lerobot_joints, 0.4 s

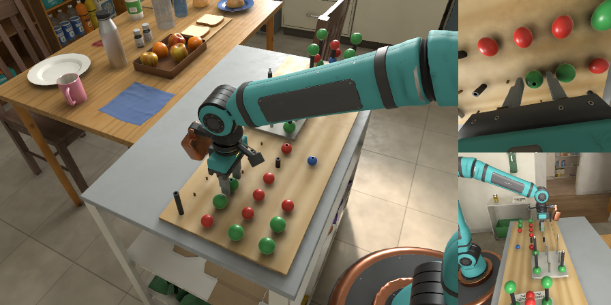R joints -2 -3 118 0 64 3, 596 20 36, 0 0 -100, 0 100 0, 46. Camera 288 502 689, 39 -61 -69, -88 -47 -7
{"j1.pos": -2.3, "j2.pos": -2.6, "j3.pos": 118.0, "j4.pos": -0.2, "j5.pos": 64.5, "j6.pos": 2.6, "grip.pos": 42}

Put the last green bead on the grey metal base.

{"j1.pos": -2.2, "j2.pos": -2.4, "j3.pos": 118.4, "j4.pos": -0.2, "j5.pos": 64.0, "j6.pos": 2.5, "grip.pos": 42}
